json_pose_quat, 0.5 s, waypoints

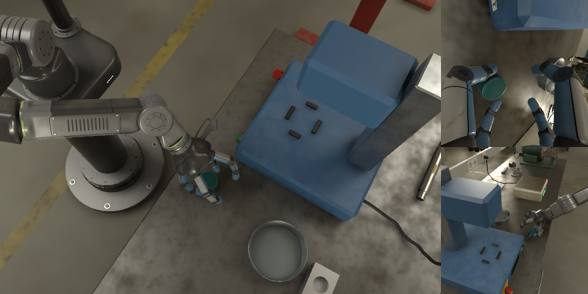R 615 -32 44, 64 -4 -77, 50 -74 45, 85, tips 0 -51 147, 50 0 147, 0 50 147, -50 0 147. Camera 755 -254 945, -19 32 -93, 85 52 1
{"arm": {"position": [0.615, -0.032, 0.044], "rotation": [0.138, 0.879, 0.333, 0.312], "gripper": 0.085, "thumb": [0.000, -0.051, 0.147], "index": [0.050, 0.000, 0.147], "middle": [0.000, 0.050, 0.147], "ring": [-0.050, 0.000, 0.147]}}

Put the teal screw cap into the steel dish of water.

{"arm": {"position": [0.609, -0.032, 0.039], "gripper": 0.068, "thumb": [0.000, -0.042, 0.147], "index": [0.041, 0.000, 0.147], "middle": [0.000, 0.041, 0.147], "ring": [-0.041, 0.000, 0.147]}}
